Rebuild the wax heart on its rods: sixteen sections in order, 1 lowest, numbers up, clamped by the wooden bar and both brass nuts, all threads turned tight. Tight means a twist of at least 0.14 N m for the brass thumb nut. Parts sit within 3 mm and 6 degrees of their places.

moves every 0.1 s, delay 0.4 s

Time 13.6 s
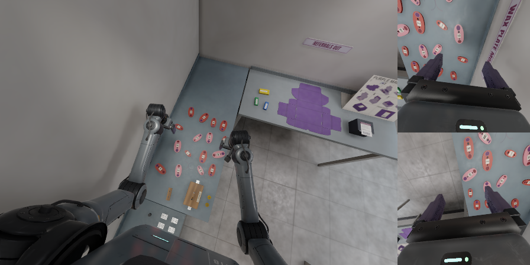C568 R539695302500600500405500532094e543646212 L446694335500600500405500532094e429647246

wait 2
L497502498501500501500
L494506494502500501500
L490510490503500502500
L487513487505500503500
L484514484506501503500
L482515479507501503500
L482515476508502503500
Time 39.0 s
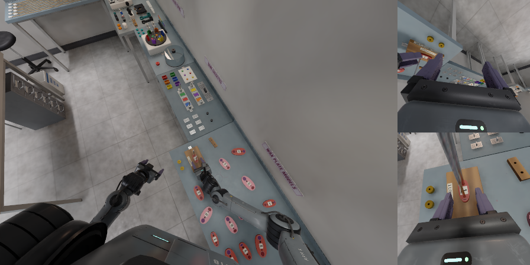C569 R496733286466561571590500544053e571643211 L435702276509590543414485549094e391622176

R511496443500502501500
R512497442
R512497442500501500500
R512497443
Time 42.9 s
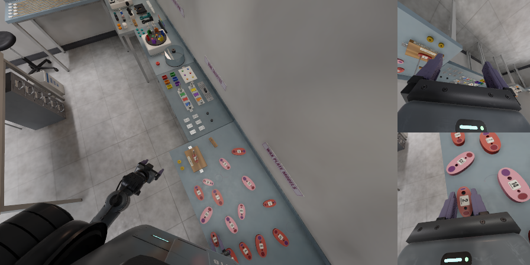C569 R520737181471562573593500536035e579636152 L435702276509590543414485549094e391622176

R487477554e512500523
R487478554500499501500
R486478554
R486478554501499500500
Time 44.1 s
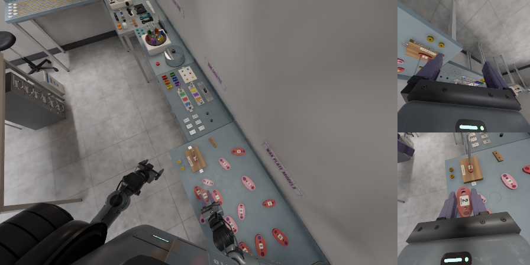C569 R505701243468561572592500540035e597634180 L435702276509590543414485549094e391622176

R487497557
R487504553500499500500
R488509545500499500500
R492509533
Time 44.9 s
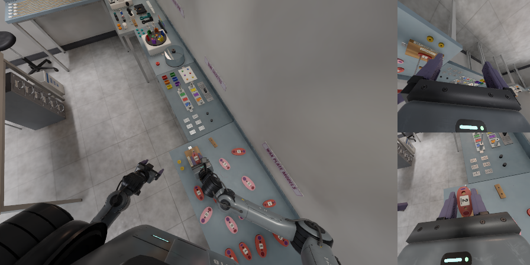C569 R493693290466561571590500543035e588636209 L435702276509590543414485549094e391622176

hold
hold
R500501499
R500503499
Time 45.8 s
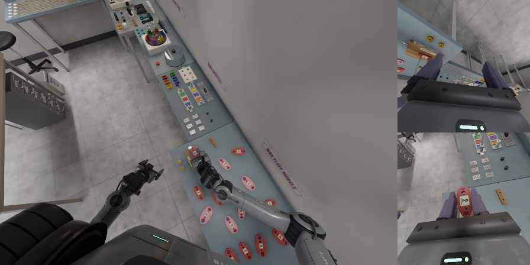C569 R492695296466561571590500543035e585637212 L435702276509590543414485549094e391622176

R500505499505500498500
R500504498504500498500
R500505498503500499500
R500506498
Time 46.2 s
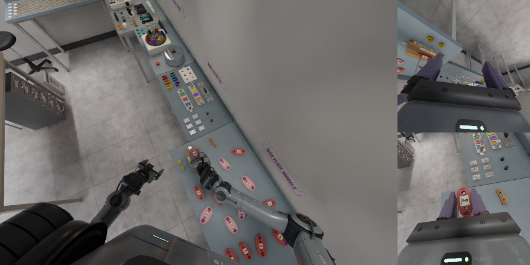C569 R491698296466560573590499543035e584638212 L435702276509590543414485549094e391622176

R500506498
R500506498
R500506499
R500506499497500501500
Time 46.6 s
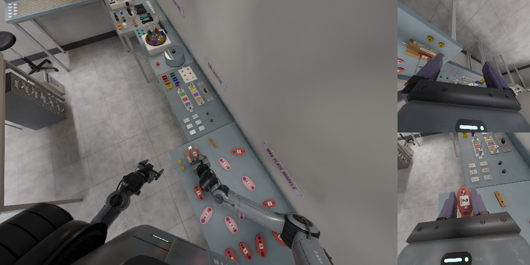C569 R491699296467555577590494543035e582639212 L435702276509590543414485549094e391622176

R500506500495500502500
R500504500496500501500
hold
hold
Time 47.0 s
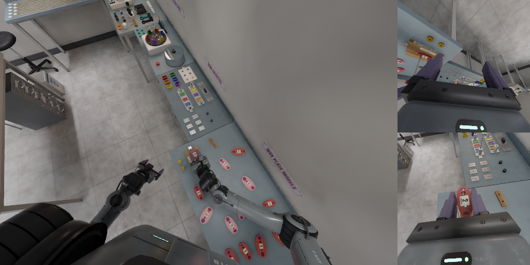C569 R491702296467555577590494543035e581639212 L435702276509590543414485549094e391622176

R500511500497500501500
R500524500495500502500
R500531500
R500534500
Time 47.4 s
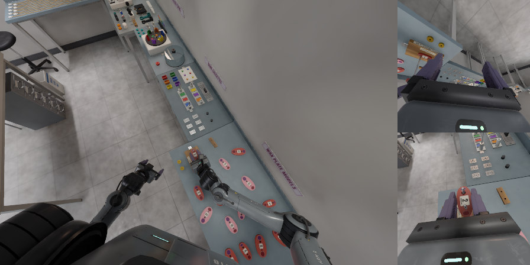C569 R491703296466558574590497543035e581639212 L435702276509590543414485549094e391622176

R500535500
R500535500
R500534500
R500532499
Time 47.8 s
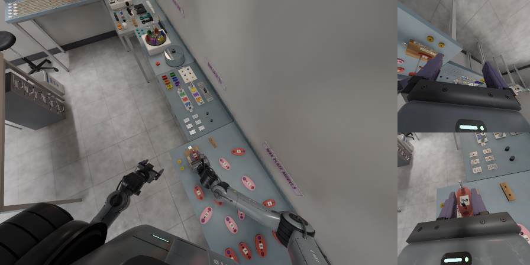C569 R491712296465561571590501543035e578640212 L435702276509590543414485549094e391622176

R500524500
R500516500500500500514
hold
R500502499
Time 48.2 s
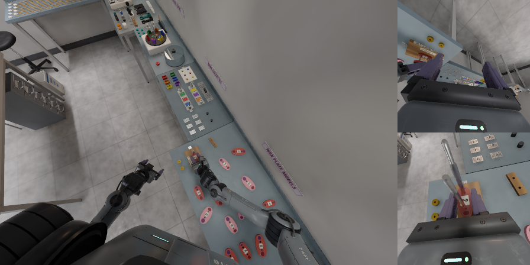C569 R491728296465561571590501543035e569643213 L435702276509590543414485549094e391622176

hold
hold
hold
R505495491500500499509
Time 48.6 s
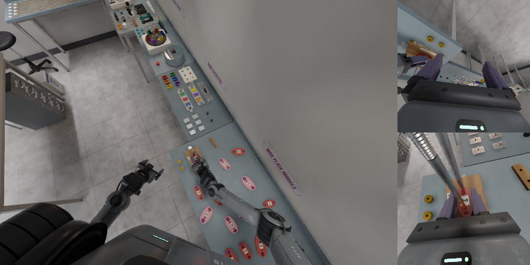C569 R491735296465561572590501543042e564644213 L435702276509590543414485549094e391622176

R510489481
R518485469500501500500
R524483463500503500500
R535485462500509500500
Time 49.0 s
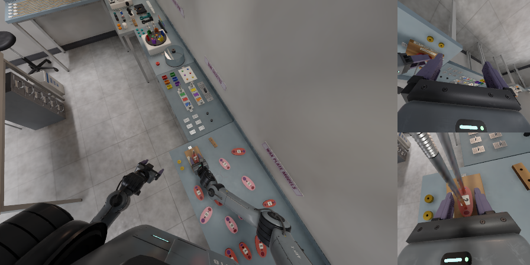C569 R492735296465561572590500543056e564644213 L435702276509590543414485549094e391622176

R545489466500516500500
R553493471500522500500
R557496474500525500500
R559498474500527500500
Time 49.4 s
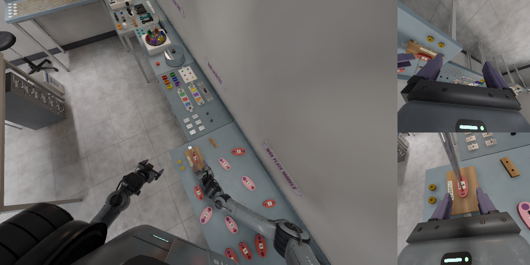C569 R500728282468561573592500540058e577643205 L435702276510590543414485549094e391622176

R560498474501527500500
R560499474501527500500
R560499473500527499500
R559500473500527499500
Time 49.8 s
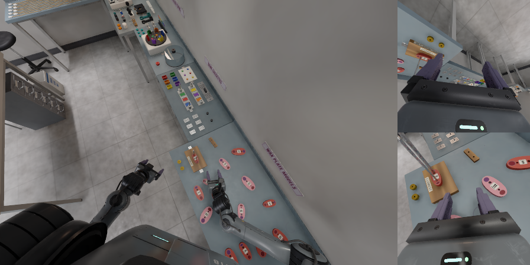C569 R524725269493562578600500508058e585641189 L435702276509590543414485549094e391622176

R559501472500527500500
R559502471500527500500e501497486
R559502470500527499500e501498489
R558504471500527499500
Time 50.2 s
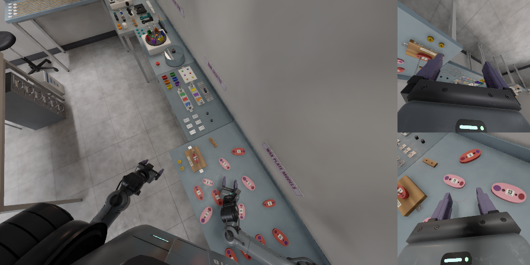C569 R549725257525562575595500469058e586640177 L435702276509590543414485549094e391622176

R557505471500527500500e496498484
R557505470500527500500e496497484
R556506469500526500500
R552506472500524500500
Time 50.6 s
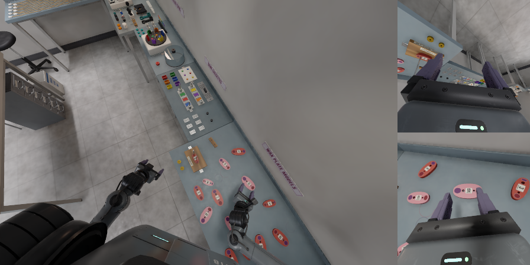C569 R575725244552561559575500434058e587638171 L435702276509590543414485549094e391622176

R545505476499522500500
R532504481499516500500
R520502488500510500500
R510501494500505500500
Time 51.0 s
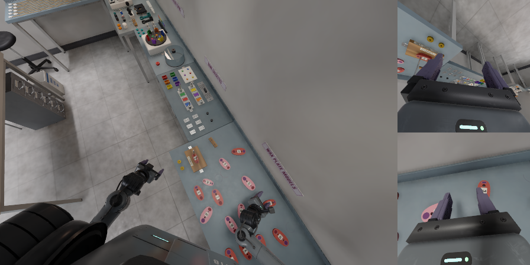C569 R600728231571562535544501410058e587637165 L435702276509590543414485549094e391622176

R504500498
R500500500
hold
hold
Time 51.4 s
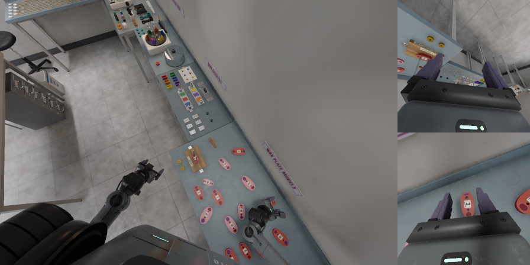C569 R612729224576562519524500403058e588636163 L435702276509590543414485549094e391622176

hold
R500509500
R500519500
R499524501
R499525501500501500460
R499521500500501500460
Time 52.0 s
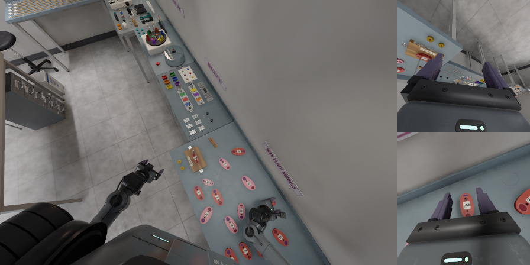C569 R613729224576562518523500403058e589636163 L435702276509590543414485549094e391622176

R499515500500500500460
R500508499
hold
R500502501500500500460
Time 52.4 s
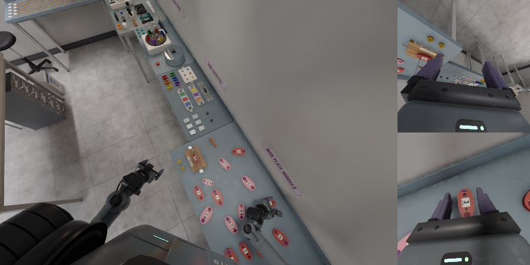C569 R613739224577562518523500403058e583640166 L435702276509590543414485549094e391622176

R500502501500500500490
R500502501500499501490
R500502501500499501490
hold
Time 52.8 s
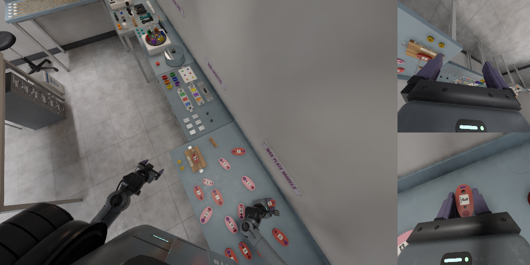C569 R612743224577561518523500403040e580641168 L435702276509590543414485549094e391622176

R500502501500500500500
hold
hold
hold
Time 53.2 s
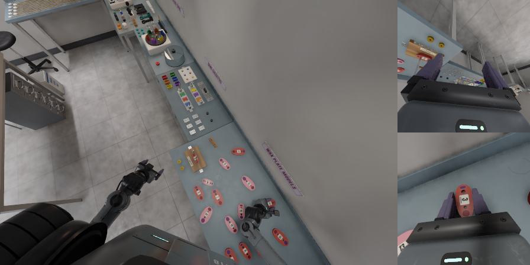C569 R612743224577561518523500403040e580641168 L435702276509590543414485549094e391622176

R499490502
R497478504500498500500
R491465508500495500500
R481459513500491500500
R468463521500486500500
R458469527500482499500e496500493
R452474531501479499500e490504493
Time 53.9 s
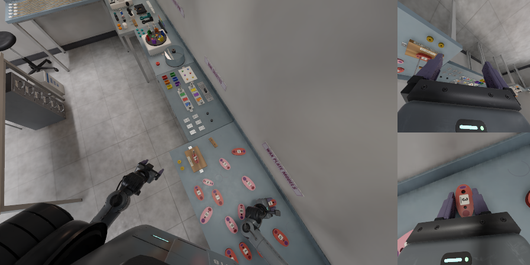C569 R612738225576562519524500403040e583639166 L435702276509590543414485549094e391622176

R449478532501478499500
R450480533501478500500
R450480534500478500500
R449480533500478500500
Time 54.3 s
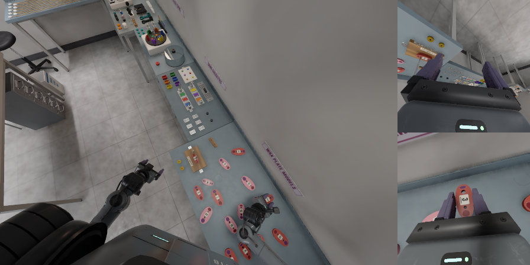C569 R599722233571562533543500410040e587636163 L435702276509590543414485549094e391622176

R448481532501478500500
R448481531501477500500e503502513
R448480531500477500500e504501516
R449480530500478500500e503502517
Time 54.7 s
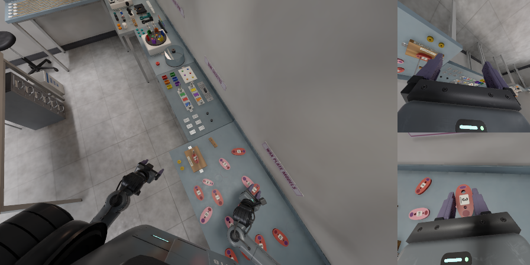C569 R577713247556562555570500429040e585638164 L435702276509590543414485549094e391622176

R448481530500478501500
R448481530500478501500
R448480530500478500500
R448482529500478500500
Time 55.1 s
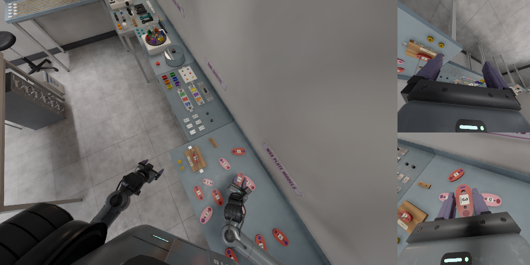C569 R554704261535561571590499456040e586639170 L435702276509590543414485549094e391622176

R447485529500477501500
R446491529500477501500
R446499529500477500500
R450506527500479500500
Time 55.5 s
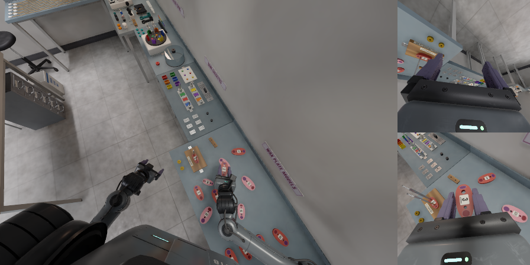C569 R531695275510561578599499488040e586641178 L435702276509590543414485549094e391622176

R457510523499481501500
R468510516499486501500
R480507511499491501500
R490504505500495500500
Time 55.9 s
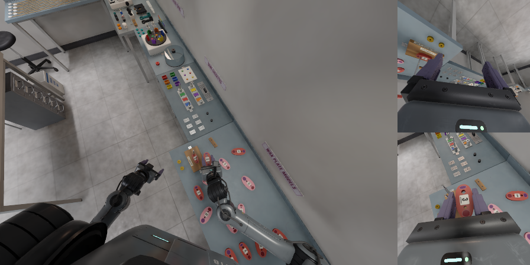C569 R507691288483561577598499522040e584642191 L435702276509590543414485549094e391622176

R498501502500498500500
hold
hold
R500501500
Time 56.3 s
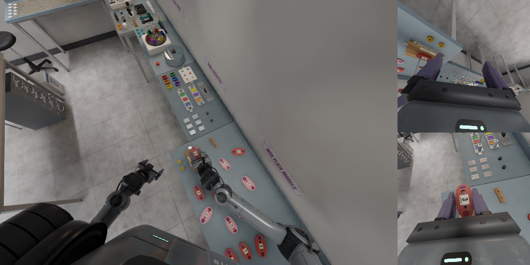C569 R492695295466561571590500543040e580642202 L435702276509590543414485549094e391622176

R500502500
R501503500
R501504500
R500505500
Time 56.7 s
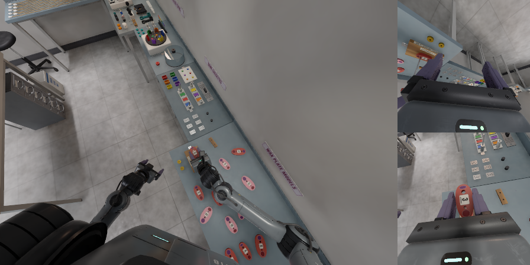C569 R492695296465561571590500544040e580642202 L435702276509590543414485549094e391622176

R499505499501500499500
R500505499503500499500
R500505499504501499500
R500505499505500498500
